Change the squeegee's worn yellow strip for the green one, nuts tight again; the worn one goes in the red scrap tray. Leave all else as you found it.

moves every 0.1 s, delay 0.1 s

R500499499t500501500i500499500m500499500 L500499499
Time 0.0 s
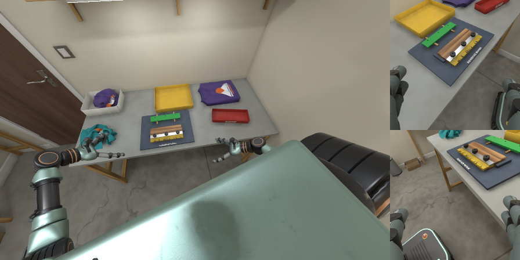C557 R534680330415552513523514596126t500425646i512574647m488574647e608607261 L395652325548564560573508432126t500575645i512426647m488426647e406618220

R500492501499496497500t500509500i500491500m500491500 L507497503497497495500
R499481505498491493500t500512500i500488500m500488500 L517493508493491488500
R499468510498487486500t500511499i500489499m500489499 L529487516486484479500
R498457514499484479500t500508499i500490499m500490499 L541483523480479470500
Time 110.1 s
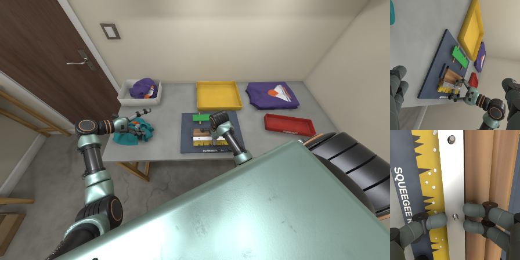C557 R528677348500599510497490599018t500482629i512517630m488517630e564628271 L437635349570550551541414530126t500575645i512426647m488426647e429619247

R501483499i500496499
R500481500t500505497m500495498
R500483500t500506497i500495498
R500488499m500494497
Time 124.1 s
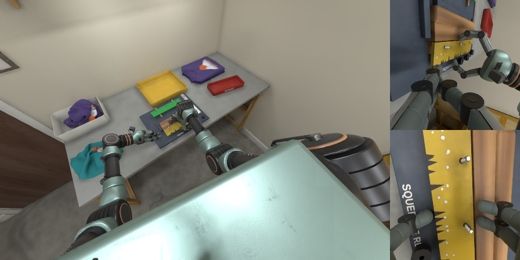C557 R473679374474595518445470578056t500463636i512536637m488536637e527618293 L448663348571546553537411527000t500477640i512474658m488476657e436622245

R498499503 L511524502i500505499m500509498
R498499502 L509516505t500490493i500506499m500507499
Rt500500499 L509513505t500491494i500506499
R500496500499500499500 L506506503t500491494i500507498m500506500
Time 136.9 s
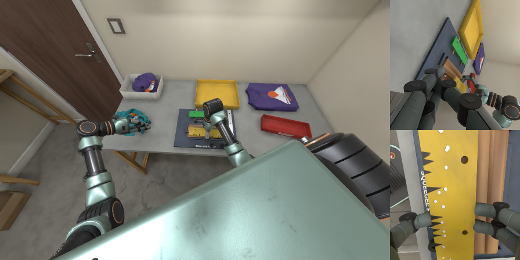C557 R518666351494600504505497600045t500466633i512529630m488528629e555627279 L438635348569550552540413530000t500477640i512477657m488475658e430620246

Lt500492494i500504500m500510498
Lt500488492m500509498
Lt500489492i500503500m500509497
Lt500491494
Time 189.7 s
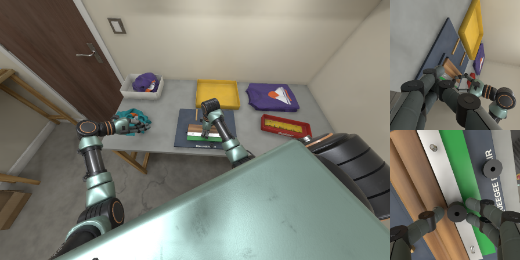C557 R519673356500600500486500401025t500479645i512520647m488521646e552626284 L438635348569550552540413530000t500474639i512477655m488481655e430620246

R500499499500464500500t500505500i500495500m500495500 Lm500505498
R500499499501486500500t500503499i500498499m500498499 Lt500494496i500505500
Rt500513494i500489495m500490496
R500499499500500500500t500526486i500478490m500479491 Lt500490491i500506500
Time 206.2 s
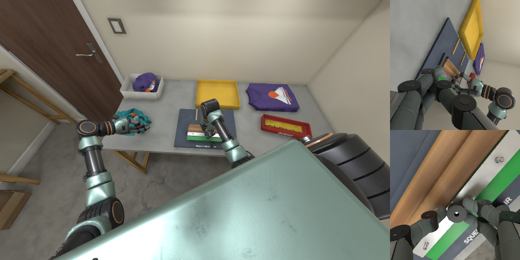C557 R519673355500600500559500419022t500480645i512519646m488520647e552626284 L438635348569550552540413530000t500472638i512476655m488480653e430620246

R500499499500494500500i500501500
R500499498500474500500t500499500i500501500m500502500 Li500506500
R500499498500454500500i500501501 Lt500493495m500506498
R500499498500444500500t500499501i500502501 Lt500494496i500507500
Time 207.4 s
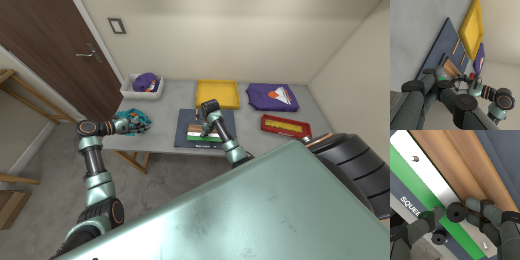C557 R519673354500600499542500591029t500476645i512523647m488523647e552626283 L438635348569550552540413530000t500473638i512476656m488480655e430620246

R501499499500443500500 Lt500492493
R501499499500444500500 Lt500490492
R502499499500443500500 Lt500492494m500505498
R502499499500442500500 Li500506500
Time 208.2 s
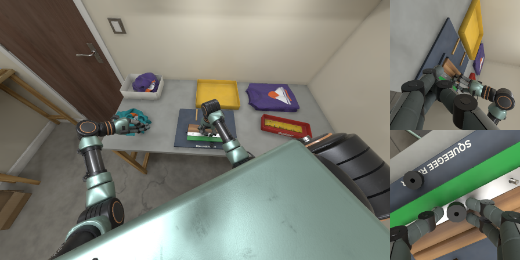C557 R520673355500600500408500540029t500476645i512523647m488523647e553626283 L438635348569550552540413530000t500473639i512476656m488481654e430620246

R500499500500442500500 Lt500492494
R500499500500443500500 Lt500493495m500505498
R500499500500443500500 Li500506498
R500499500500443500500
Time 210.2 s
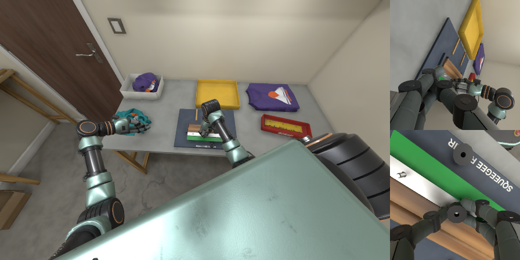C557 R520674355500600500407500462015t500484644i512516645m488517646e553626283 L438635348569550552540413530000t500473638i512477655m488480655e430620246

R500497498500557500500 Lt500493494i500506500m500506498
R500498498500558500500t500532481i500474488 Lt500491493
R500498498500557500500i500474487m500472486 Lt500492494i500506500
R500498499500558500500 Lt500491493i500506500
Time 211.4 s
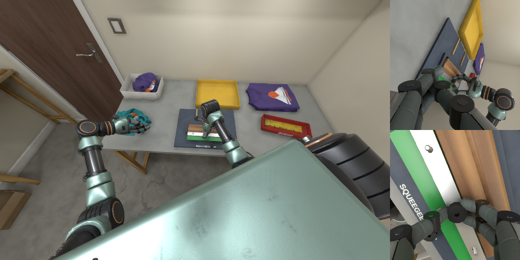C557 R519673354500600500557500582014t500484644i512516645m488516646e552626283 L438635348569550552540413530000t500471638i512476655m488480653e430620246

R500498500500557500500
R500498500500558500500 Li500507500
R500498500500558500500t500530482i500476488m500473487
R500498500500559500500 Li500507500
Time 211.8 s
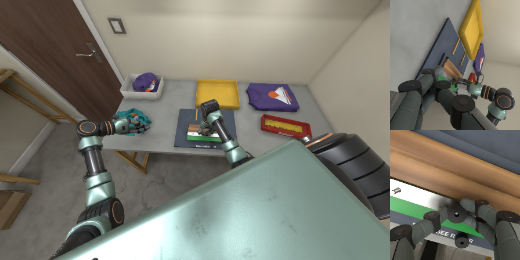C557 R519673355500600500597500522014t500484644i512514645m488516646e552626283 L438635348569550552540413530000t500472638i512476655m488480653e430620246

R501497499500558500500i500478489m500474487 Lt500494495i500507500m500505500
R501497499500558500500 Lt500494494
R501498499501558500500 Li500507499m500505500
R500498499501546500500 Lt500493492i500506499m500505500
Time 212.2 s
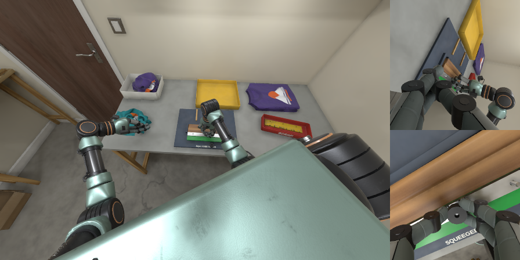C557 R519674355500600500574500433014t500484643i512513645m488518646e552626283 L438635348569550552540413530000t500473639i512476656m488481654e430620246

R500497498500523500500i500479490m500471486 Lt500493493i500506498
Lt500491492
Rt500530482m500469484 Lt500492494
Li500505499
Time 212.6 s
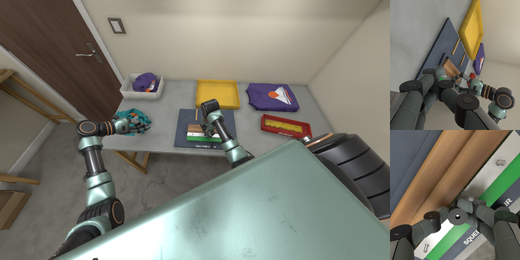C557 R519673355500600500560500420013t500485643i512511645m488519646e552626283 L438635348569550552540413530000t500473639i512477655m488481654e430620246

Rt500516493i500491496m500483494 Lm500505499
Rt500499500i500501500m500499500 Lt500494495i500505500
Rt500499500i500502500m500501500 Lt500494496m500505498
Rt500498500i500502500m500502500 Lt500493495i500506500
Rt500498500i500503500m500503500 Li500506500
Rt500494500i500510500m500506499 Lt500495496i500506501
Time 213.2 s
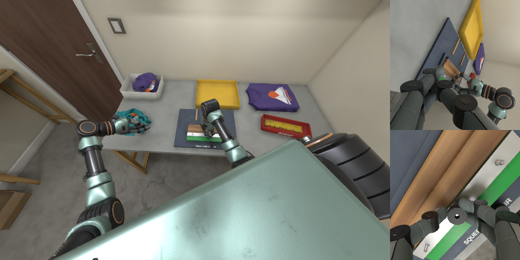C557 R519673355500600500559500419019t500481644i512514645m488521647e552626283 L438635348569550552540413530000t500473639i512476656m488481653e430620246

Rt500491501i500513501m500504500 Lt500494495i500506500m500504500
Rt500494501i500513501 Lt500495495i500508499
Ri500506501 Lt500494494i500506499m500504501
Ri500501501 Lt500493493i500506499
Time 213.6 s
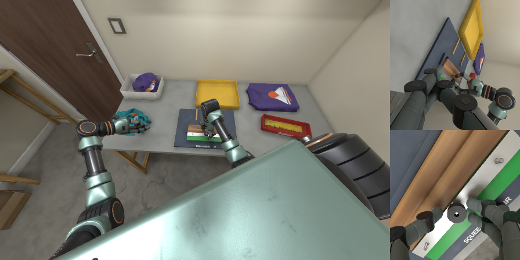C557 R519673355500600500559500420034t500474645i512525646m488526646e552626284 L438635348569550552540413530000t500473639i512476657m488481654e430620246

R501494498 Lt500493493i500505499
R501484497 Li500506498
R502481496500489500500i500499500 Lt500493494i500506498
R503487495500469500500 Li500504498
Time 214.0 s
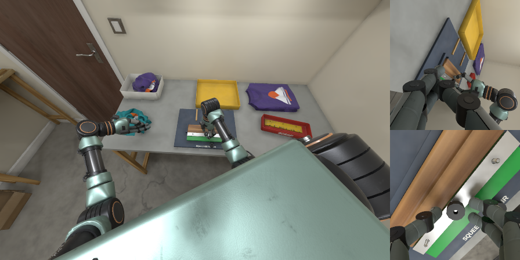C557 R519669355500600500561500421035t500473645i512527647m488526647e552626284 L438635348569550552540413530000t500475639i512478656m488481655e430620246

R503495494500453500500 Li500504499m500504499
R503498494500449500500 Lt500493495i500504500
R504499493500446500500 Lm500504498
R504500492500447500500
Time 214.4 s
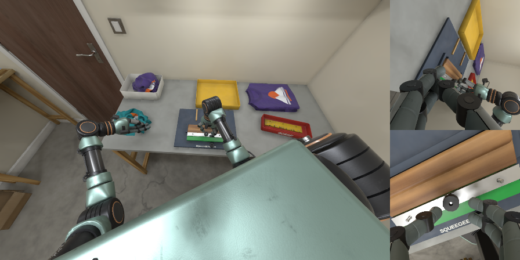C557 R520667352500600500597500477035t500473645i512526647m488526647e554626282 L438635348569550552540413530000t500474639i512478655m488481655e430620246

R504500491500447500500 Li500505500
R504500492500446500500 Lt500489492
R504500492500446500500 Lt500492494i500505500
R504500492500447500500 Lt500490492
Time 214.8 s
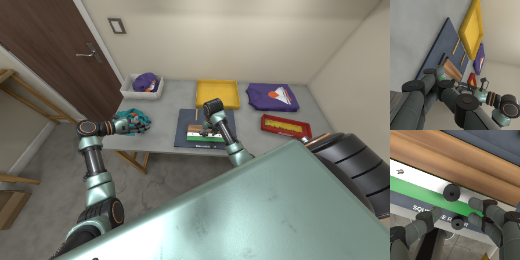C557 R522667350500600500589500545035t500473645i512526647m488526647e556627280 L438635348569550552540413530000t500473639i512476656m488481654e430620246

R504500492500446500500 Lt500491493
R504500491500446500500 Lt500493494i500507498
R504500491500446500500 Lt500492493i500506498
R504500492500446500500 Lt500493494
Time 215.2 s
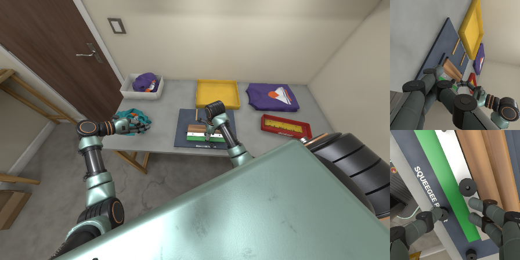C557 R524668346500600500521500598035t500473645i512526647m488526647e558628276 L438635348569550552540413530000t500473639i512476656m488481654e430620246

R504500492500446500500 Lt500492494i500506499m500505498
R504500492500447500500 Lt500493495i500506499
R504500492500447500500 Lt500492494
R504500492500447500500 Lm500504499
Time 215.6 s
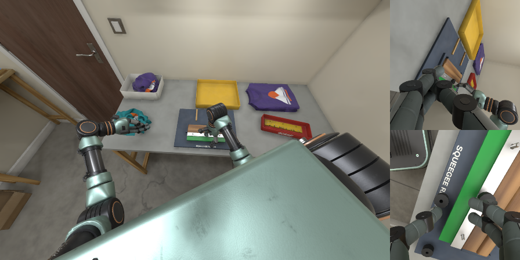C557 R525668343500600500453500588035t500473645i512526647m488526647e560628274 L438635348569550552540413530000t500472639i512476655m488481653e430620246

R504500492500446500500 Lm500505500
R504500492500446500500 Lt500493494m500505500
R503500492500449500500 Lt500494495
R503500493500455500500 Lt500493494m500505499
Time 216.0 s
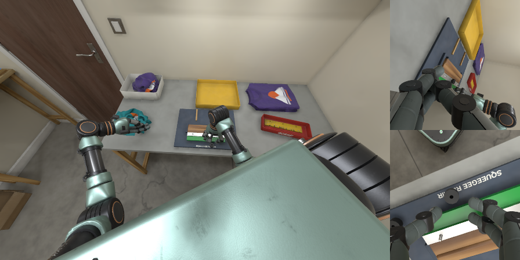C557 R527668340500600500404500529035t500473645i512526647m488526647e563628271 L438635348569550552540413530000t500472638i512476655m488480654e430620246

R502500495500469499500
R501499497500485499500
Li500506500m500505498
hold
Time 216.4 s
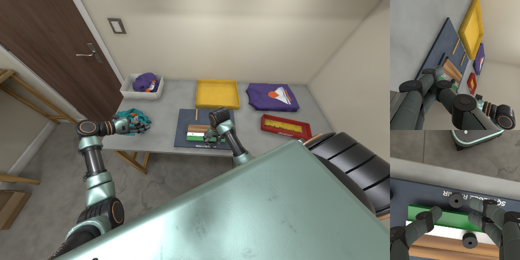C557 R527669338500600500402500482035t500473645i512526647m488526647e563628269 L438635348569550552540413530000t500472638i512476655m488481654e430620246

hold
R500507499 Li500506499m500505499
R500514498 Lm500504500
R501518498 Lt500492493
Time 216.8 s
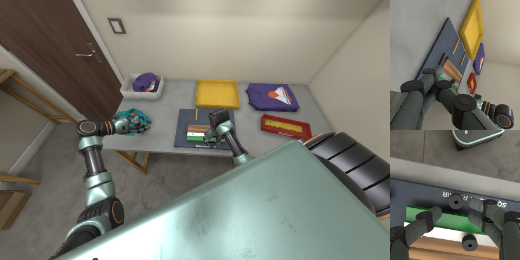C557 R527671338500600500402500482035t500473645i512526647m488526647e563628269 L438635348569550552540413530000t500472638i512476656m488481653e430620246

R501519498 Lm500505501
R500515499 Li500506498m500505500
R500510499
R500504499 Lt500493494
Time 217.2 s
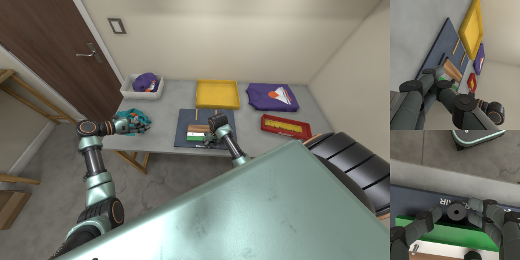C557 R527679338501600500402500482035t500473645i512526647m488526647e562628267 L438635348569550552540413530000t500472638i512477655m488480654e430620246

R500501498 Lt500492493i500506499
Lt500493495i500506500m500505498
Rt500507501i500491500m500491500 Lt500492494
Rt500503499i500496499m500497499 Lt500493495i500506500
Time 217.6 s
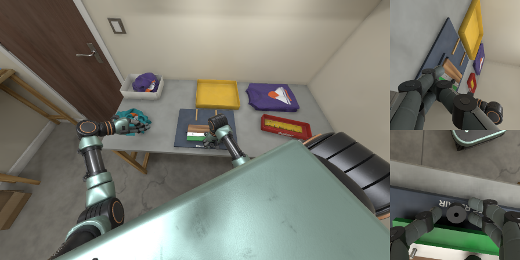C557 R527679338501600500402500482035t500474645i512526647m488526647e562628267 L438635348569550552540413530000t500472639i512476655m488481654e430620246

Rt500516495i500487496m500487496 Lt500493494i500506500m500505499
Rt500505500i500495500m500495500 Lm500505499
Rt500501502m500498501 Lt500493495
Rt500507498i500495499m500494499 Li500506499
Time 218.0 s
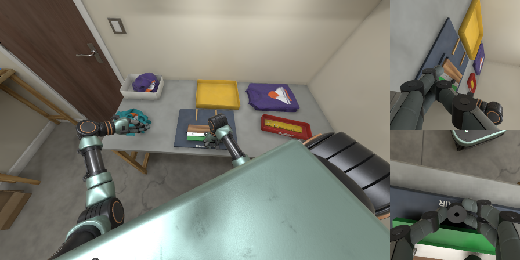C557 R527679338500600500402500482019t500481645i512518646m488518646e562628267 L438635348569550552540413530000t500472639i512476656m488481653e430620246

Rt500522489i500484493m500483493 Lt500493494
Rt500533479i500475487m500474487 Lt500494495
Rt500530482m500476488 Li500506498
Rt500532481i500473487m500472486 Lt500493494
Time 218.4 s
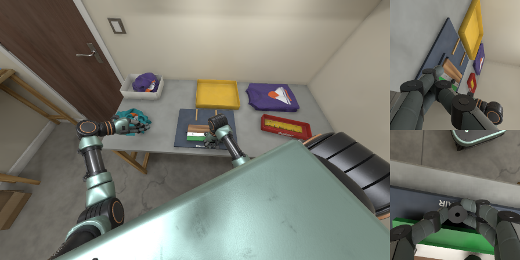C557 R527679338500600500402500482014t500485643i512516645m488517646e562628267 L438635348569550552540413530000t500472639i512476656m488481653e430620246

Rm500471486 Li500506498
Li500506499
hold
R501493499 Lt500494495i500506500
R501482499 Lt500493495
R497474501500496501500 Li500506501
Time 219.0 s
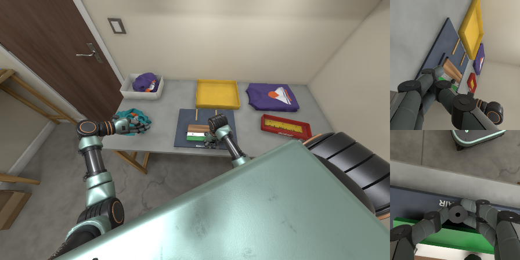C557 R528678338500600500402500482014t500485643i512516645m488517646e562628267 L438635348569550552540413530000t500472638i512476655m488481653e430620246

R492470505500489501500
R484474510500477500500 Lt500494496m500505498
R475484515500462499500 Lt500494495i500506499m500505499
R468490519500452500500
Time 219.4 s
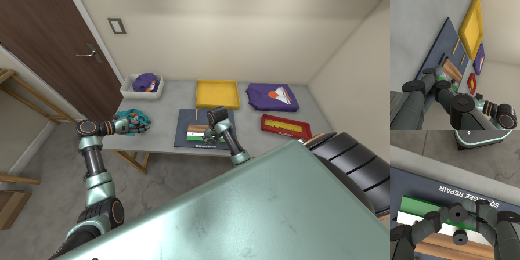C557 R522666341500600500410500457014t500485643i512516645m488517646e554628273 L438635348569550552540413530000t500472639i512475657m488481653e430620246

R466493520500448500500 Lt500494494i500508498m500505500
R465493521501446500500 Li500506498m500505500
R465493521501445500500 Lt500493493m500505501
R468494520500450500500 Lt500492493i500506499m500505500
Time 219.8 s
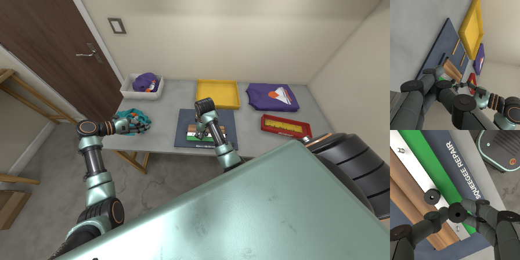C557 R510664349500600500456500410014t500485643i512516645m488517646e542626279 L438635348569550552540413530000t500473639i512476655m488481654e430620246

R474495516500459500500 Lt500492493
R484496510501473500500 Lt500492494
R494498503501488500500 Lt500491493i500506500m500505498
Lt500492494
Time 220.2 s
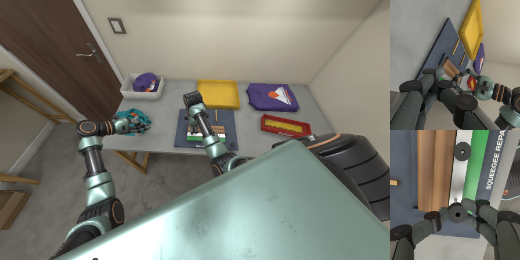C557 R499662356501600500515500401014t500485643i512516645m488517646e532622286 L438635348569550552540413530000t500473639i512477655m488481655e431620246

R501499499500500501500 Lt500492493i500506500
Li500506500
Lt500493495i500506499
R500503499 Li500506499
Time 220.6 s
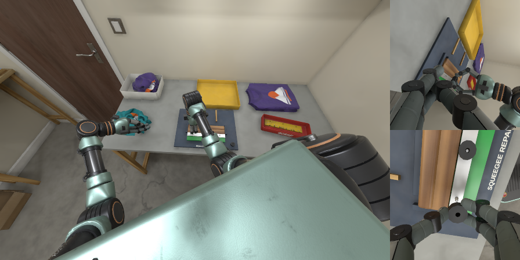C557 R498662357500600500518500402014t500485643i512516645m488517646e531622287 L438635348569550552540413530000t500473639i512476656m488481654e430620246

R500512498 Lt500492493
R500518498 Lt500493493i500506499
R500516499 Lt500493494i500506498
R500512499
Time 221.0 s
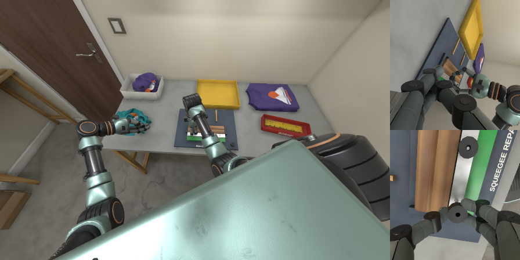C557 R498668357500600500517500402014t500485643i512516645m488517646e532622286 L438635348569550552540413530000t500473638i512476656m488481653e430620246

R501508499 Lt500491493
R501505499 Lt500493495i500506499
Rt500530483m500470485 Lt500492494
Li500506500
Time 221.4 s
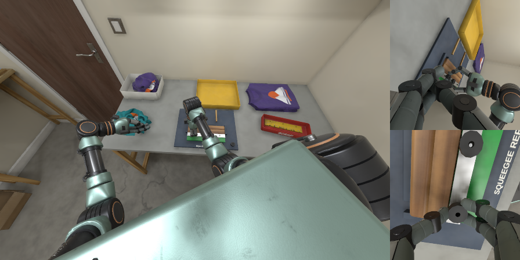C557 R498671356500600500517500402013t500485643i512516645m488517646e532623285 L438635348569550552540413530000t500472638i512477655m488481654e430620246

Lt500493495
Li500506500
Lm500505498
Lt500494496
R500501499
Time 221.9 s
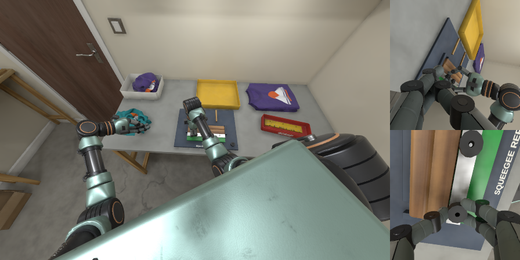C557 R498671356500600500517500402014t500485643i512515645m488516646e532623285 L438635348569550552540413530000t500472639i512476656m488481653e430620246

R500502499 Lt500494495m500505499
R500503499 Li500506499m500505500
R501503499500502500500 Lt500494494i500506498
R501501499500521500500 Lt500494494m500505501
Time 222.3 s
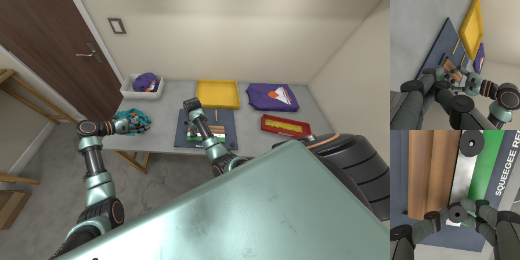C557 R498672356500600500517500401014t500484643i512515645m488516645e532623285 L438635348569550552540413530000t500472639i512476656m488481653e430620246

R501501499500544500500t500532481m500472485 Li500506498m500505500
R501501499500555500500 Lt500493493i500506499
R501501499500558500500 Lt500492493i500506500
R501501499501557500500 Lt500493494m500505498
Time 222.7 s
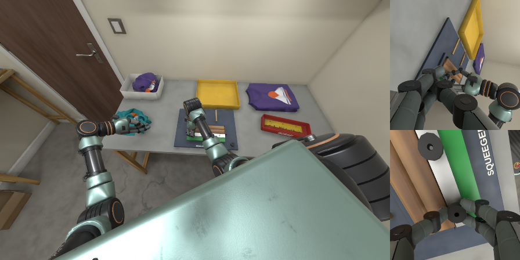C557 R498672356500600500456499410014t500484644i512515645m488516645e533623286 L438635348569550552540413530000t500473638i512477655m488480654e430620246

R501501499501557500500 Lt500493495
R500501499500558500500 Li500506500
R500501499500558500500 Lt500491493
R500501499500558500500 Lt500493494i500506499
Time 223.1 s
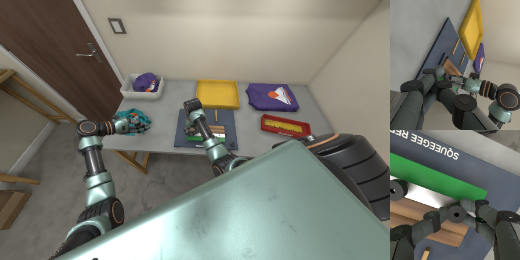C557 R498673356500600500401500485013t500484644i512515645m488515645e533623285 L438635348569550552540413530000t500473639i512476656m488481653e430620246

R500501499500558500500 Lt500492494i500506498
R500501499500559500500
R500501500500557499500
R500501500500557499500 Li500506499
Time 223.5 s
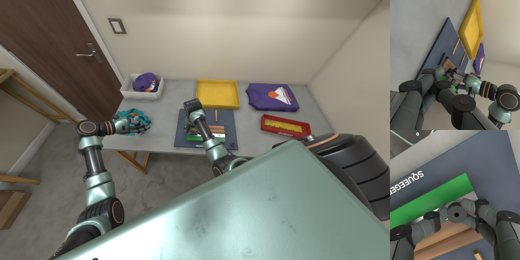C557 R498673356500600500424500564013t500484644i512515645m488515645e533623285 L438635348569550552540413530000t500472638i512476655m488481653e430620247

R500501500500558500500 Lt500494495i500506500
R500501499500558500500
R500501499500558500500
R500501500500557500500 Lt500493495
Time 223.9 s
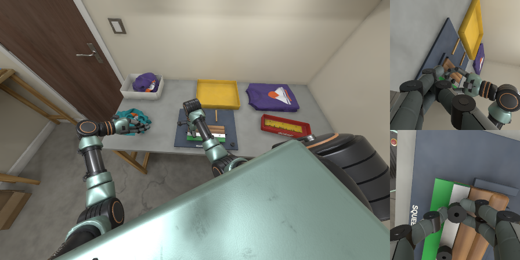C557 R498673356500600500498500600013t500484644i512515645m488515645e532623284 L438635348569550552540413530000t500472639i512476656m488481653e430620246

R500501500500558500500
R500501500500558500500 Li500506499
R500501500499558500500 Lt500494495
R500501500499559501500
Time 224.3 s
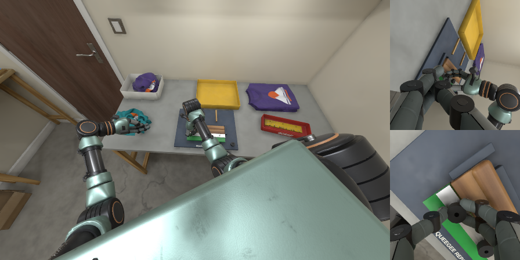C557 R497673356500600500575500567013t500484644i512515645m488515645e532623285 L438635348569550552540413530000t500472639i512476656m488481653e430620246

R501501500500558501500 Lt500494496
R501501500500558500500 Li500506498
R501501500500557500500 Lt500494495i500506499
R501501500500557500500t500530483i500477489m500475488
